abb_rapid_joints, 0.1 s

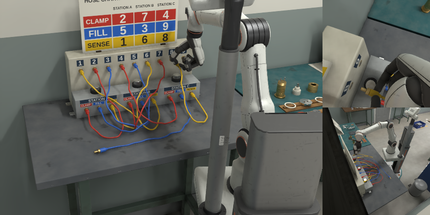R joints -16 15 88 -19 74 82, 663 225 170, 15 67 -73, 21 -74 -64, 0, tips 24 51 154, 26 80 155, 9 64 89, -15 61 79, -31 60 72. Torso joints 451. Base. Camera -1064 387 926, 87 -5 -49, -5 -100 2
MoveAbsJ [-16.2,14.9,87.7,-19.4,73.6,81.5], vmax, fine, tool0;
g_MoveTo 0.2;
Set_thumb [24.2,50.8,153.6];
Set_index [26.0,80.3,155.2];
Set_middle [9.3,64.3,88.9];
Set_ring [-14.7,61.4,79.5];
Set_little [-31.3,59.7,72.3];
Set_torso [450.7];
Set_base [0.0,0.0,0.0];

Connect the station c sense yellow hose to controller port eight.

MoveAbsJ [-16.4,16.8,85.3,-19.4,73.4,81.3], vmax, fine, tool0;
g_MoveTo 0.0;
Set_thumb [26.9,67.3,146.0];
Set_index [29.1,66.5,147.5];
Set_middle [9.4,63.9,89.3];
Set_ring [-14.6,61.2,79.5];
Set_little [-30.4,59.2,72.8];
Set_base [0.1,0.0,0.0];
